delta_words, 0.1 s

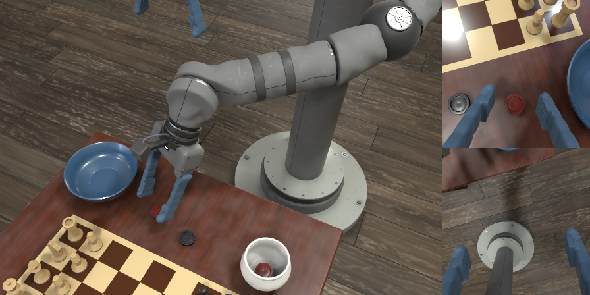R -100 467 721, 0 100 0, -84 0 55, 124. L -127 699 454, -34 90 -26, -61 0 79, 56. Camera 746, 0 76 65, 100 0 0

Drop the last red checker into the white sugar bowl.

R right 0 L down 1 tipaway 0
